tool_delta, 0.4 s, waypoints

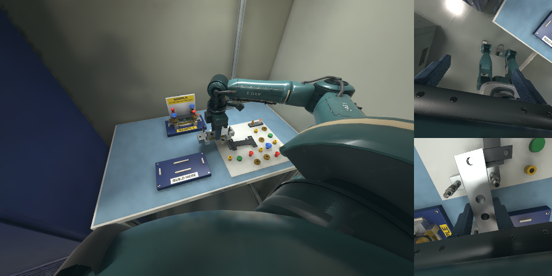R 37 409 427, 1 100 1, 30 1 -96, 36. L -332 140 20, 0 100 0, 82 0 57, 110. Base. Head -34 46. Camera 477, 0 71 70, 100 0 0

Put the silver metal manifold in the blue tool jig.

R387557504499499500464 L500500500500500500500 E501500
